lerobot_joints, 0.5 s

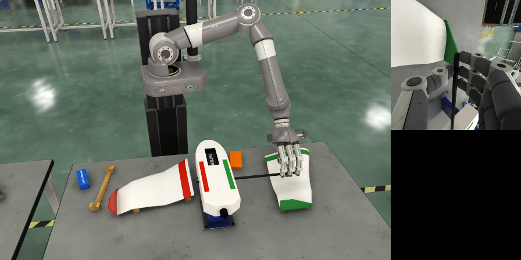R joints -89 70 -50 102 16 7 59, 589 392 159, 70 -8 -71, 70 -8 71, 4, tips 0 -15 175, 30 13 178, 0 12 178, -30 12 178. Torso joints 894. Base. Camera 1331 -142 981, -79 17 -59, 23 97 -2
{"j1.pos": -89.3, "j2.pos": 69.8, "j3.pos": -49.6, "j4.pos": 102.3, "j5.pos": 15.9, "j6.pos": 6.7, "j7.pos": 59.4, "grip.pos": 2, "thumb_x.pos": 0.0, "thumb_y.pos": -14.5, "thumb_z.pos": 175.2, "index_x.pos": 30.3, "index_y.pos": 12.5, "index_z.pos": 177.5, "middle_x.pos": 0.0, "middle_y.pos": 12.4, "middle_z.pos": 177.5, "ring_x.pos": -30.3, "ring_y.pos": 12.3, "ring_z.pos": 177.5, "t1.pos": 893.7, "forward.pos": 0.0, "left.pos": 0.0, "turn_left.pos": 0.0}

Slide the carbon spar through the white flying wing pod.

{"j1.pos": -85.4, "j2.pos": 64.1, "j3.pos": -46.6, "j4.pos": 116.2, "j5.pos": 17.2, "j6.pos": -7.6, "j7.pos": 59.4, "grip.pos": 0, "thumb_x.pos": 0.0, "thumb_y.pos": 10.7, "thumb_z.pos": 161.4, "index_x.pos": 30.3, "index_y.pos": -0.7, "index_z.pos": 171.5, "middle_x.pos": 0.0, "middle_y.pos": -0.8, "middle_z.pos": 171.5, "ring_x.pos": -30.3, "ring_y.pos": -0.9, "ring_z.pos": 171.4, "t1.pos": 893.7, "forward.pos": 0.2, "left.pos": 0.0, "turn_left.pos": 0.0}
